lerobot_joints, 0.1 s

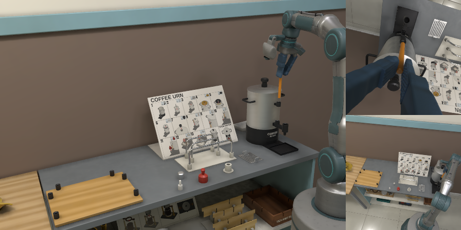R joints 16 3 85 6 82 -16, 502 -107 1181, 20 4 -98, 0 100 4, 10. Torso joints 43. Base. Camera -735 950 1550, 87 -37 -33, -40 -92 -4
{"j1.pos": 15.5, "j2.pos": 3.2, "j3.pos": 84.6, "j4.pos": 5.5, "j5.pos": 81.5, "j6.pos": -15.7, "grip.pos": 11, "t1.pos": 42.5, "forward.pos": 0.0, "left.pos": 0.0, "turn_left.pos": 0.0}

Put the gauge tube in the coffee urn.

{"j1.pos": 15.6, "j2.pos": 3.0, "j3.pos": 86.1, "j4.pos": 5.4, "j5.pos": 80.1, "j6.pos": -15.7, "grip.pos": 0, "t1.pos": 42.5, "forward.pos": 0.0, "left.pos": 0.0, "turn_left.pos": 0.0}
